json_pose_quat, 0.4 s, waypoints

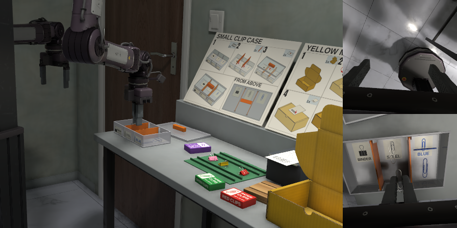R 357 -172 865, -1 -1 -100, -43 -90 1, 10. L 432 280 932, 0 0 -100, 0 -100 0, 110. Base. Camera -912 -1031 1274, 84 48 -24, 50 -86 4
{"right": {"position": [0.357, -0.172, 0.865], "rotation": [0.003, 0.976, -0.218, -0.002], "gripper": 0.010}, "left": {"position": [0.432, 0.280, 0.932], "rotation": [0.000, 1.000, 0.000, -0.001], "gripper": 0.110}, "base": [0.000, 0.000, 0.000]}

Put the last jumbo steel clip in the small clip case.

{"right": {"position": [0.357, -0.165, 0.865], "rotation": [-0.001, 0.976, -0.218, -0.003], "gripper": 0.000}, "left": {"position": [0.432, 0.279, 0.932]}}
